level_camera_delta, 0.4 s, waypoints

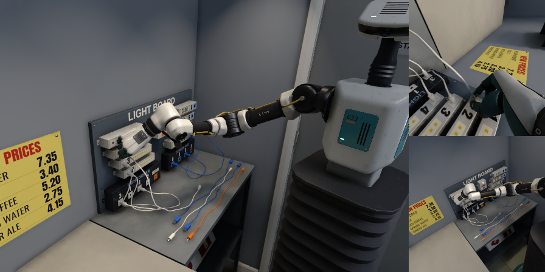R -267 444 873, -63 63 46, -43 21 -88, 0, tips 15 36 124, 17 56 126, 7 45 63, -10 43 55, -22 42 51. Base. Camera 701, 2 38 93, 100 -6 0

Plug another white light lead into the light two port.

R495502504501500500500t502527489i504472486m500500500r500500500l500500500 B500500500
